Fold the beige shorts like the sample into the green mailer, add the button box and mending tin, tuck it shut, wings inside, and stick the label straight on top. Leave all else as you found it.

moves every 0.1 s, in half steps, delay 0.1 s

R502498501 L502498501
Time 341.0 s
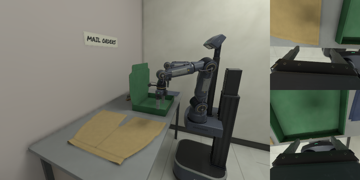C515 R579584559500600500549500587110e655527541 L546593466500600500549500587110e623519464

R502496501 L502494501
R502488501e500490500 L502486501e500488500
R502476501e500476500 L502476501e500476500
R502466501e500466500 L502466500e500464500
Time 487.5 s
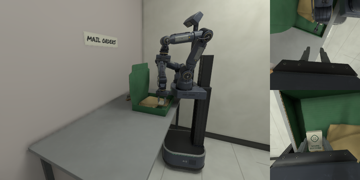C515 R564616537500600500411500545048e570515602 L554534505491600502598509480035e637465511

hold
hold
hold
R503498503
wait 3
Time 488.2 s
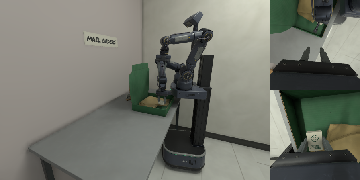C515 R564616537500600500411500545048e570515602 L554534505491600502598509480035e637465511

R502506501
R502516501
R500526502
R500532502
R502536501
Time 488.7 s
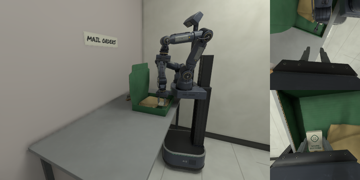C515 R564621537500600500411500545048e570518601 L554534505491600502598509480035e637465511

R502534501500498500500
R502526500
R500516500
R502508501
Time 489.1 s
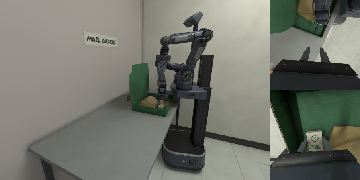C515 R564627537500600500410500544048e569522599 L554534505491600502598509480035e637465511

hold
hold
hold
R500500502
R500504502
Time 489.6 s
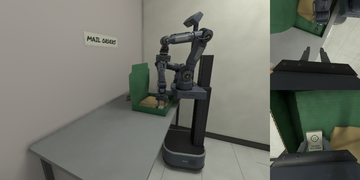C515 R564628537500600500410500544048e569522599 L554534505491600502598509480035e637465511

R502508501
R502508501
R502508501
R502508501
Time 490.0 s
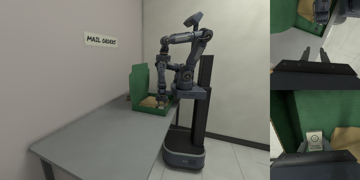C515 R564630537500600500410500544048e569524599 L554534505491600502598509480035e637465511

R502498501
hold
hold
hold
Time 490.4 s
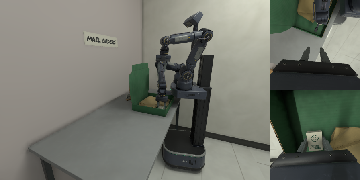C515 R564630537500600500410500544048e569524599 L554534505492600502598509480035e637465511

hold
hold
R502498501500500500517
hold
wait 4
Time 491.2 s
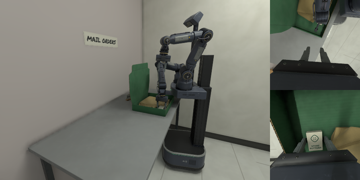C515 R564630537500600500410500544065e569524599 L554534505491600502598509480035e637465511

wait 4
R500472502500500500508
R500444502
R501420504
R503412505498502500500
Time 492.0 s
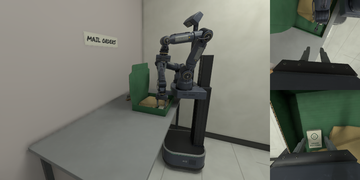C515 R563624537500600500410500544065e570520600 L554534505492600502598509480035e637465511

R504418507
R505440511500502500500
R504454524502504500500
R507466537500508500500e498472535
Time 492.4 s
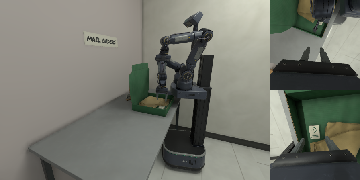C515 R564607539500600500411500546073e572506607 L554534505491600502598509480035e637465511

R509472557500510500500
R512476577500510500500
R513478591500508500500
R515482599500508500500
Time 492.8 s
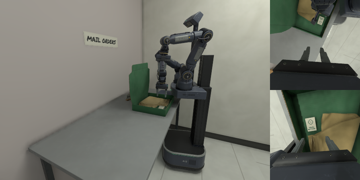C515 R565601550500600499414500551073e572500616 L554534505492600502598509480035e637466511

R516484603502510500500e510460580
R517484607502510500500
R517486607500508500500
R515488601500508500500
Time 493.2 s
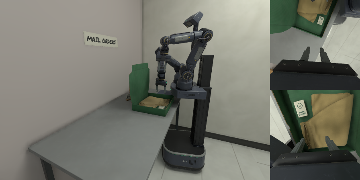C515 R568598573499600500418500557073e575490634 L554534505492600502598509480035e637466511

R514488595500510500500
R515488591500512500500
R517488589498514500500e539474571
R517490591499514502500e545476572
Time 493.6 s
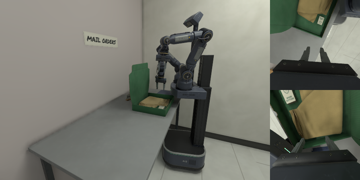C515 R572595596499600499423500564073e584481654 L554534505492600502598509480035e636465511

R517490592499514502500
R519490590499514502500
R517490589499512502500
R514492587499512502500
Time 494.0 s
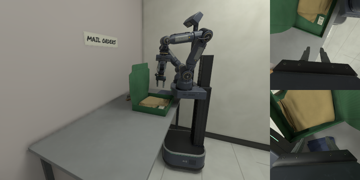C515 R575593616497600497430500572073e598476668 L554534505492600502598509480035e636466511

R510492586499514502500
R507492583499514502500
R500492580499512502500
R494494579499512502500
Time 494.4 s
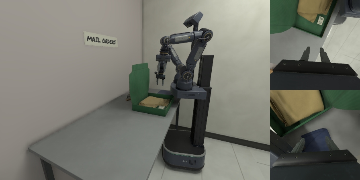C515 R577591634495600496438500578073e612472677 L554534505492600502598509480035e636466511

R485494584499512502500
R478492583499510502500
R471492589499510504500
R466492590499512504500
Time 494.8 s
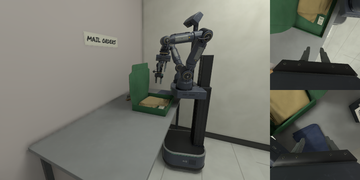C515 R573590653492600495445500583073e622472682 L554534505491600502598509480035e636466511

R460492585499512504500
R455494578499510504500
R448496568499510502500e491522531
R443496554499510502500
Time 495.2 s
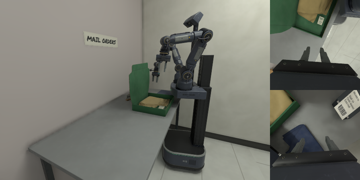C515 R563589671489599494452500588073e623475688 L554534505491600502598509480035e636466511

R435498540499506504500
R431502522
R422504508
R414506493500500502500
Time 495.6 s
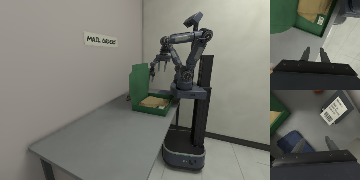C515 R551589678487599493455500589073e617480692 L554534505491600502598509480035e637466511

R410508484499502504500
R409510478
R412512473
R413514469
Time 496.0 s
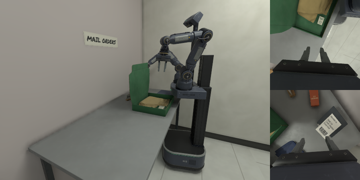C515 R531591676486599492456500590073e603488692 L554534505491600502598509480035e636466511

R421516471499500504500
R426520472
R432528473500500502500
R438534473e444552480
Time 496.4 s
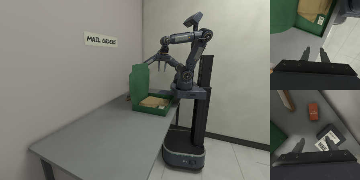C515 R510596669485598492456500590073e584501687 L554534505491600502598509480035e637466511

R463522482
hold
hold
hold
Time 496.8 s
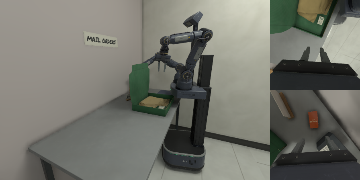C515 R503600666485598492456500590073e580505685 L554534505491600502598509480035e637465511

R474522486
R448542469
R452542468
R468528479
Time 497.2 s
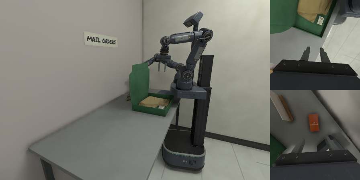C515 R496606662485599492456500590073e573513681 L554534505491600502598509480035e637465511

R487512489
hold
hold
R500498502
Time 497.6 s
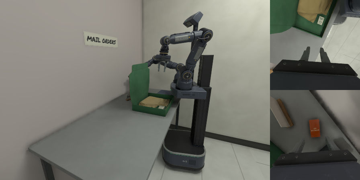C515 R494609660484598492456500590073e571515679 L554534505491600502598509480035e637465511

hold
R500500500
R493508496500500498500
R486518491501500496500
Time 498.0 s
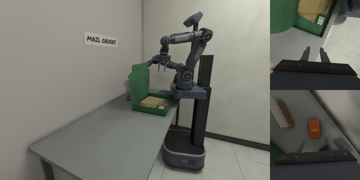C515 R493609660484598492456500590073e571515679 L554534505491600502598509480035e637465511

R479530489503498495500
R477538489504498493500
R481544490504500493500
R486544493504500493500
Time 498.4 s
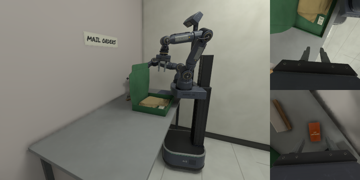C515 R488616657490599494455501589073e564527672 L554534505491600502598509480035e637465511

R493546497
R498546499
R500538500
R500524500
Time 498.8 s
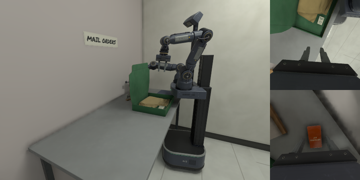C515 R486627656492600496455500589073e561535668 L554534505491600502598509480035e637465511

R502512500
hold
R502500501
hold
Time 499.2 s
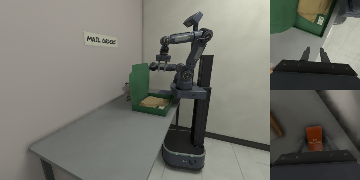C515 R486629656492600496455500589073e561537668 L554534505491600502598509480035e637465511

hold
R502502500
R502504500
R502506500
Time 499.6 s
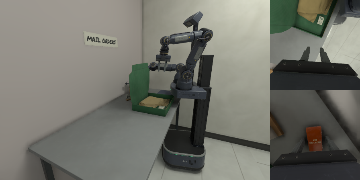C515 R486630656492600496455500589073e561537668 L554534505491600502598509480035e637465511

R502506501
R502504501
R502504501
R502498500
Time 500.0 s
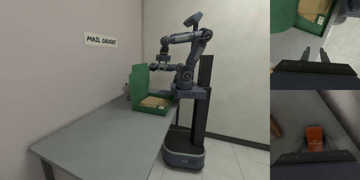C515 R486631656492600496455500589073e561538667 L554534505491600502598509480035e637465511

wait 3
R502498501
hold
R502498501500500500460
R502498500500500500460
R502496500500500500460
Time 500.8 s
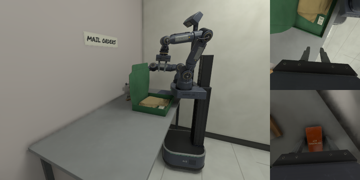C515 R486631656492600496455500589072e561538667 L554534505491600502598509480035e637465511

R502498500500500500460
R502498501500500500460
R502498501500500500490
R502498500500500500490
R502498500500500500490
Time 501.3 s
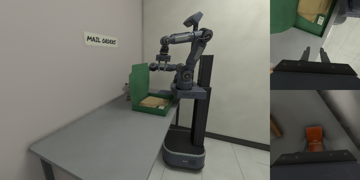C515 R486631656492600496455500589049e561538667 L554534505491600502598509480035e637465511

hold
hold
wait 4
R502476501
R505450503
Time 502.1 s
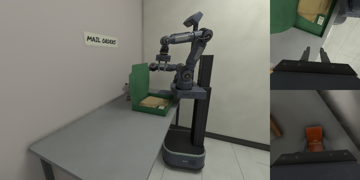C515 R486629656493600496455500589049e561537668 L554534505492600502598509480035e637465511

R512428506
R520422506
R525428511
R530438514
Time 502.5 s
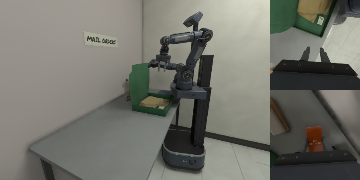C515 R490614658492600496455500589049e565523672 L554534505492600502598509480035e637465511

R542450521500502500500
R554456529
R568462536498502500500
R575468538498504500500
